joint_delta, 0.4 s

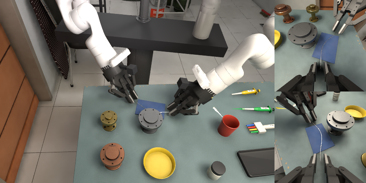R joints -5 58 -37 102 -8 -1 61, 594 -9 776, 30 57 -77, 88 -47 0, 18. L joints -27 66 -48 87 7 30 77, 633 151 776, 14 -62 -77, -98 -22 0, 18. Camera 1079 20 1331, -68 -1 -74, -8 99 6

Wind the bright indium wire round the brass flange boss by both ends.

R500501500500500500500491 L500500500501500500500483
